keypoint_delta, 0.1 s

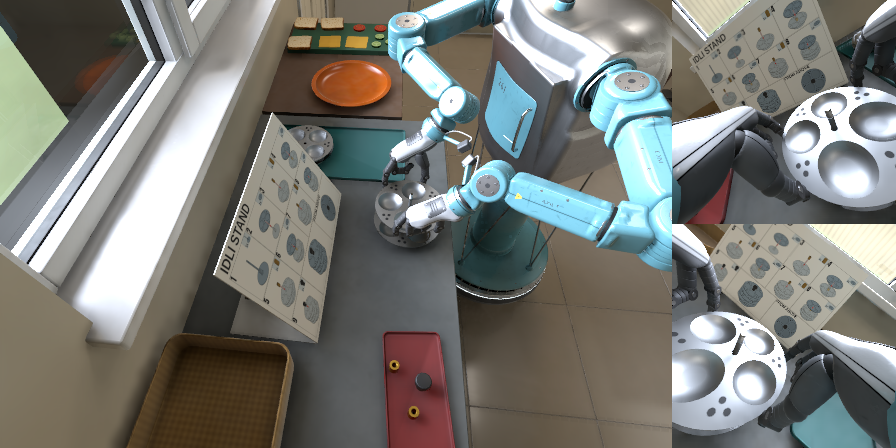R 146 721 672, -1 99 -16, -100 -1 -2, 50, tips 12 -1 123, 20 94 125, 6 34 76. L 160 722 519, -2 99 16, 98 -1 18, 49, tips 13 0 124, 22 -94 125, 6 -35 76. Base. Camera 810, -3 80 60, 100 3 0

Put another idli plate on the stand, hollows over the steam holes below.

R500522499496500500505500500t504501500i501499500m500500500 L501522503495500500503499502t503499500i502502500m500500500 B500500500
